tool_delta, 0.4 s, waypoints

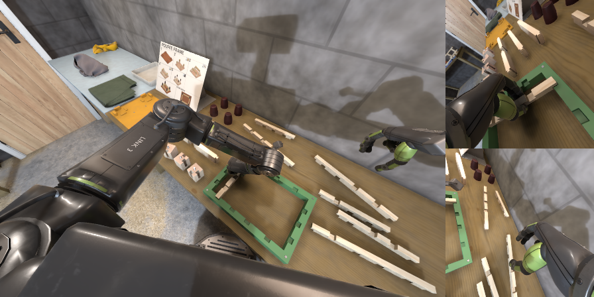R 422 348 232, 0 100 0, -2 0 100, 45, tips 15 17 125, 24 77 125, 6 77 126, -10 40 66, -21 39 60. L 67 562 301, 1 100 -2, 76 -2 -65, 13, tips 16 -32 125, 22 -60 125, 3 -60 125, -10 -40 66, -22 -39 60. Base. Camera 602, 0 80 61, 100 0 0

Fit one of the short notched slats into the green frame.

R500500500500500500501t500500500m500500500r499500500l500500500 L500500513500500500487t500485495i500507498m501508497r500500500l500500500 B500500500
